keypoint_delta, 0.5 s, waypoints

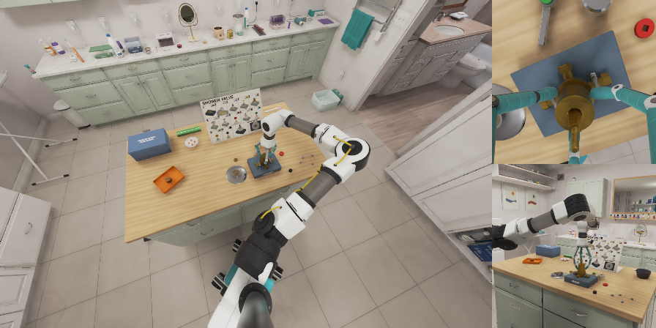R 116 851 569, -1 100 0, 84 1 -54, 49, tips 0 -31 199, 26 16 199, -27 16 199. Base. Head -59 58. Camera 1837, 0 85 52, 100 0 0

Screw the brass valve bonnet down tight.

R501500500507500422491500578t500500500i500500500m500500500 B500500500
